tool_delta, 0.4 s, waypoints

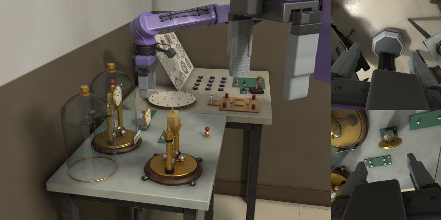R -66 403 1190, 0 100 -1, 23 1 97, 78. L 121 136 447, 0 100 0, -44 0 90, 94. Base. Camera 551, -1 37 93, 100 2 0

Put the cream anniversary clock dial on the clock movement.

R509512595499501500500 L500500500 B500500500
